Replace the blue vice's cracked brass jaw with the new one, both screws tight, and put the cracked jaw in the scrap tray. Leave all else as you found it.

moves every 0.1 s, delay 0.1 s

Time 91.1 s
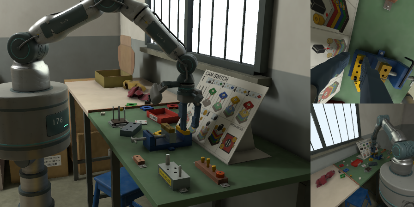C514 R531611576500600500407500463033e459485589

R495498500
R500498482
R506499470
R509499480
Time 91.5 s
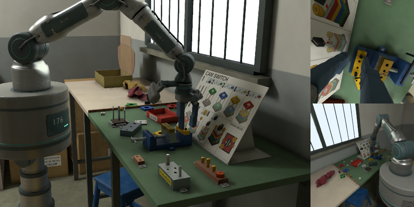C514 R531611572500600500407500463033e459486586

R508499499
R502498513
R497498518
R495498521
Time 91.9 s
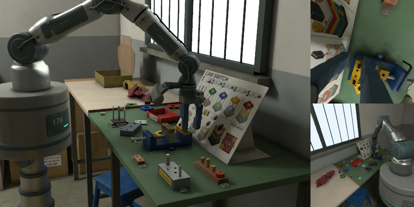C514 R532611572499600500407499463033e459486587

R494498521
R494498513
R495497501
R500498482
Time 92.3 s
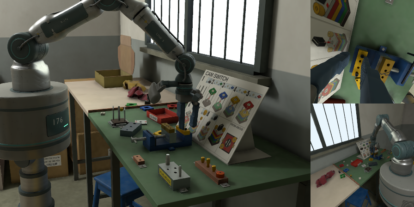C514 R530611577500600500407500463033e458484590

R506499470
R509499480
R508498499
R501498513
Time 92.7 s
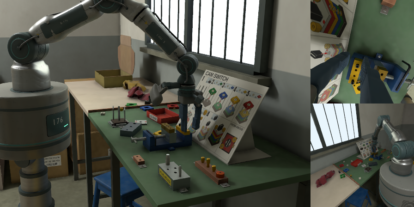C514 R533611569500600500407500463033e459487586

R497498518
R495498521
R494498520
R494498513
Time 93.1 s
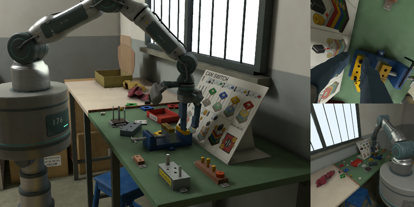C514 R531611575500600500407499463033e459485589

R495498501
R500499482
R506499470
R509499480
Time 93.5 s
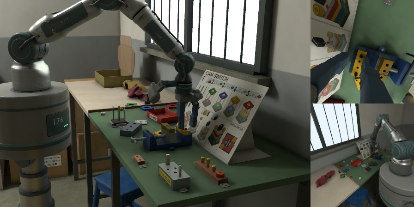C514 R531611572500600500407500463033e459486586

R507498499
R501498513
R497498518
R495498521
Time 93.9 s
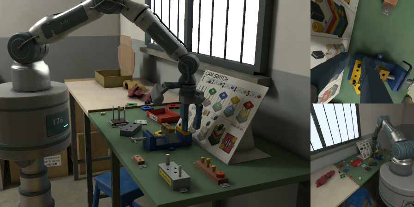C514 R532611572499600500407500463033e459486587

R494498520
R494498512
R495498501
R500498483
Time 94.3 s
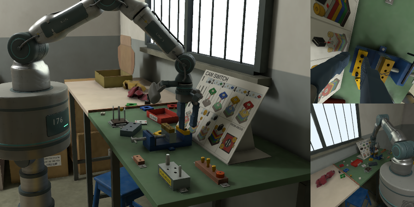C514 R531611577500600500407500463033e458484590

R506498470
R509499480
R507499499
R501498513
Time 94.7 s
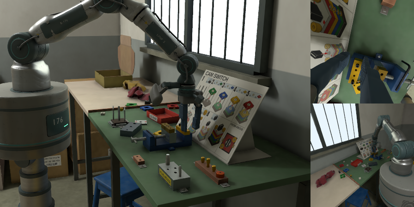C514 R533611569500600501407500463033e459487586

R497498517
R495498521
R494498521
R494498513
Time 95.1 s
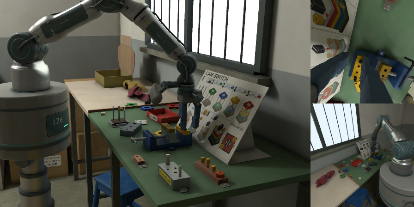C514 R531611576500600500407500463033e459485589

R494498504
R495498499
hold
hold
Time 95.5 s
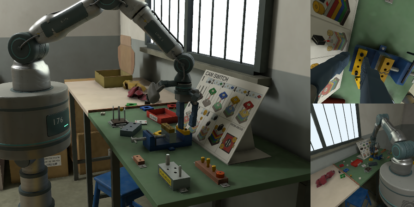C514 R530611577500600500407500463033e458483590

hold
hold
hold
R496499504
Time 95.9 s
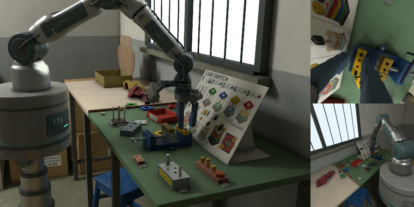C514 R530611577500600500407500463033e458483590

R494499508
R494498511
R495498511
R500498510
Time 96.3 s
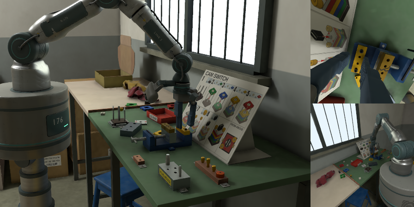C514 R528611580500600500407500463033e457482592

R503499510
R501499512
R497499516
R495498520
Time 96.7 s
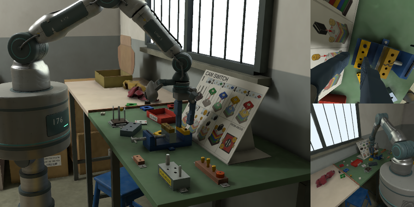C514 R528611584499600500407499463033e457481594

R494498520
R494498512
R495498500
R501498481
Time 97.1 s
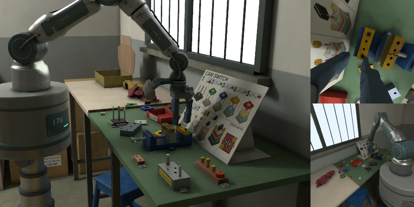C514 R525611590500600500407500463033e456479596

R507498470
R509499480
R507499499
R501499512
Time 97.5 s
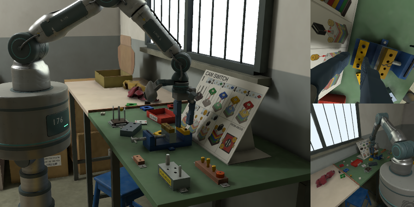C514 R528611582500600500407500463033e458482593

R497498517
R495498520
R494498520
R494498512
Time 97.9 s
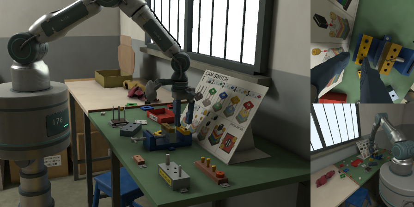C514 R526611587500600500407500463033e457480596

R495498501
R500498483
R506498470
R509499479
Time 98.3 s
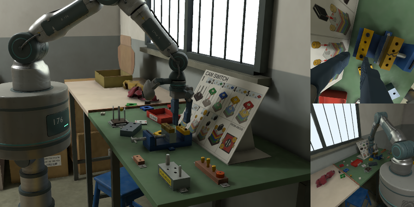C514 R526611585500600500407500463033e457481593

R507499499
R501499513
R497498517
R495498520
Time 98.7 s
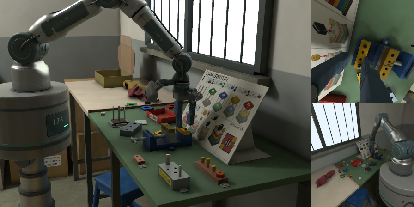C514 R528611584499600500407500463033e457481594

R494498520
R494498512
R495498501
R500498482
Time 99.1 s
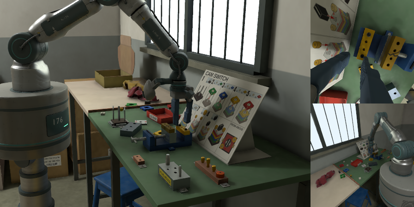C514 R525611589500600500407500463033e456479596

R506498470
R509499480
R507499499
R501499513
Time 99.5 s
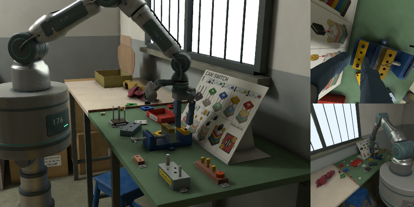C514 R528611582500600501407500463033e458482592

R497498517
R495498520
R494498520
R494498513
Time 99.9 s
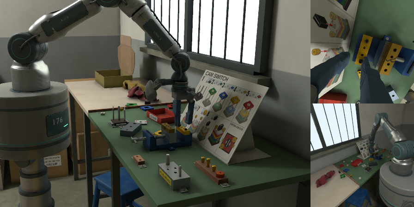C514 R526611587500600500407499463033e457480596

R495498501
R500498482
R506498470
R509499480
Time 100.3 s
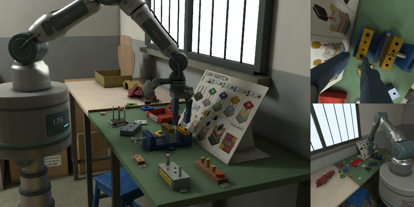C514 R526611585500600500407500463033e457481593

R507499499
R501499513
R497498517
R495498520
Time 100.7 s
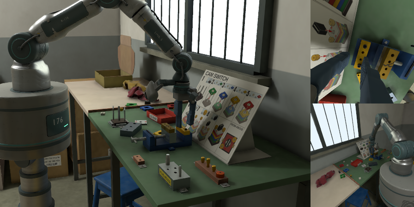C514 R528611584499600500407499463033e457481594

R495498520
R494498512
R493498506
R495498501
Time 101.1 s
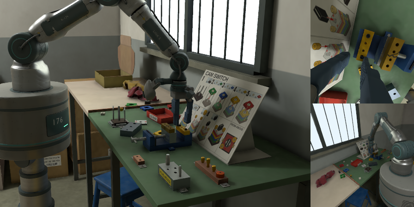C514 R525611589500600500407500463033e456479597

hold
R498499499
hold
hold
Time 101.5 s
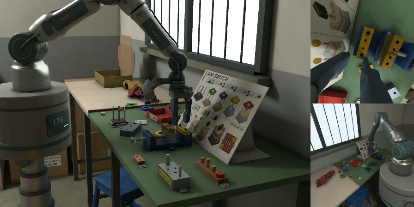C514 R525611589500600500407500463033e456479596

hold
hold
hold
hold
